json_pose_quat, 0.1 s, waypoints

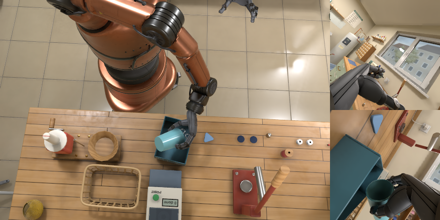R 546 -196 97, -23 -90 -38, 97 -26 2, 56, tips 12 6 104, 17 75 105, 3 74 105, -10 70 102. L 412 181 341, 50 -85 14, -84 -52 -17, 81, tips 13 10 103, 18 -89 104, 3 -89 105, -11 -90 102. Camera 658 -356 1121, -20 19 -96, 67 74 1
{"right": {"position": [0.546, -0.196, 0.097], "rotation": [0.345, 0.663, 0.501, -0.437], "gripper": 0.056, "thumb": [0.012, 0.006, 0.104], "index": [0.017, 0.075, 0.105], "middle": [0.003, 0.074, 0.105], "ring": [-0.010, 0.070, 0.102]}, "left": {"position": [0.412, 0.181, 0.341], "rotation": [0.317, 0.540, -0.372, 0.685], "gripper": 0.081, "thumb": [0.013, 0.010, 0.103], "index": [0.018, -0.089, 0.104], "middle": [0.003, -0.089, 0.105], "ring": [-0.011, -0.090, 0.102]}}

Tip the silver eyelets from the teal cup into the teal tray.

{"right": {"position": [0.547, -0.195, 0.095], "rotation": [0.349, 0.656, 0.499, -0.447], "gripper": 0.041, "thumb": [0.012, 0.026, 0.102], "index": [0.017, 0.062, 0.105], "middle": [0.003, 0.068, 0.105], "ring": [-0.011, 0.067, 0.102]}, "left": {"position": [0.412, 0.181, 0.342]}}
